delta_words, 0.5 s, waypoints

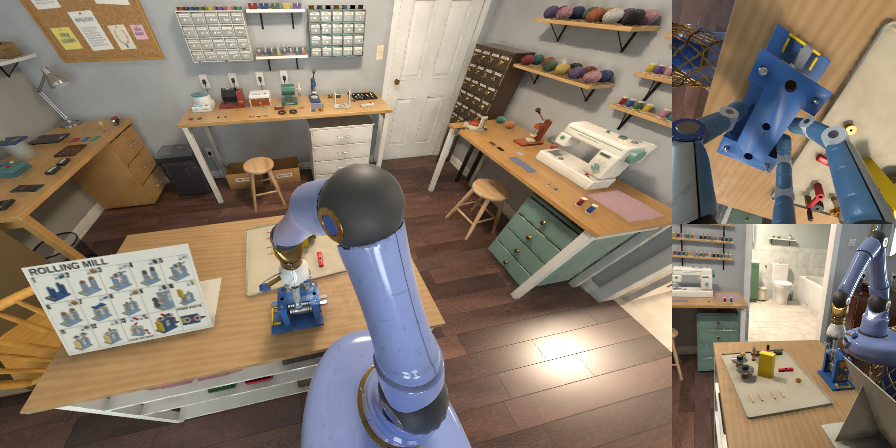R -121 658 347, 0 100 -3, -18 3 98, 39, tips 0 -55 146, 12 7 147, -12 7 147. Base. Camera 784, 0 72 70, 100 0 0

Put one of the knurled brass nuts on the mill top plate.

R left 7 up 26 away 20 ccw 6 open 1t500500500i500500500m500500500 B500500500
